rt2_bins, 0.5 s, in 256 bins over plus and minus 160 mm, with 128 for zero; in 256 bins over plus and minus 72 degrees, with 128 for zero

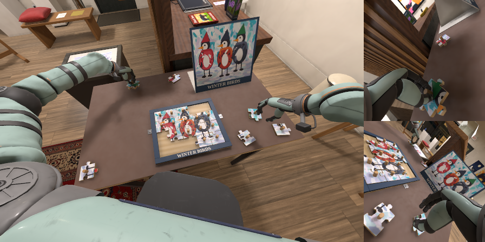R 450 -262 113, 0 1 -100, 77 64 0, 26, tips 13 20 104, 20 59 106, 6 59 105. L 619 391 52, 0 0 -100, -95 32 0, 4, tips 13 -30 104, 20 -49 106, 5 -45 105. Camera 144 -6 529, 48 12 -87, 18 -98 -4

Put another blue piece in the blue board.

0 128 128 128 128 128 128 171 128 128 128 128 128 128 128 128 128 101 38 143 128 128 145 255 129 126 128 128 129 127 127 129 127
